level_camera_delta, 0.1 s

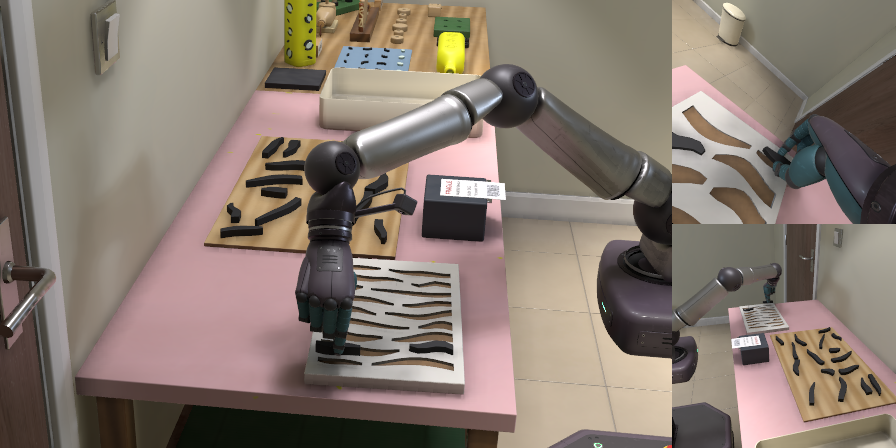R 18 723 1164, 1 100 0, -4 0 -100, 3, tips 15 33 124, 16 57 125, 7 45 63, -10 42 56, -22 41 51. Base. Camera 774, 1 42 91, 100 -2 0

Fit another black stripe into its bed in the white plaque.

R501501498500499500497t501508498i501493498m500500500r500500500l501500500
